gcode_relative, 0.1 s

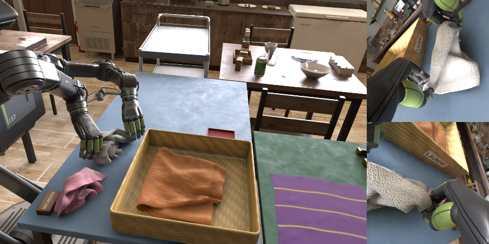R 363 -50 39, -11 -21 -97, 87 -50 0, 0, tips 16 42 122, 21 57 125, 4 58 125, -12 53 122, -28 55 109. L 460 99 24, 18 -20 -96, -31 92 -25, 0, tips 16 -43 122, 21 -58 125, 4 -58 124, -12 -55 122, -28 -57 109. Base. Camera 766 -793 667, -10 85 -52, 99 15 5

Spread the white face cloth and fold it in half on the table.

T1 G91 G1 X0.3 Y0.1 Z4.0 A0.2 B-0.1 C0.3 S0.0
T2 G91 G1 X-0.2 Y0.4 Z3.9 A0.0 B0.0 C0.3 S0.0
